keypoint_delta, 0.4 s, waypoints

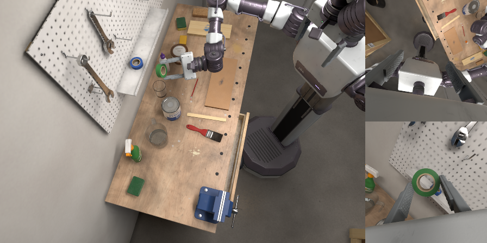R -147 913 628, -99 9 -9, -13 -79 60, 60. L 340 611 475, 0 100 0, -50 0 87, 104. Camera 2277, -6 92 38, 100 7 0

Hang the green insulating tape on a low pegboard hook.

R472450541488449508513456488 L501500499500500500499500500
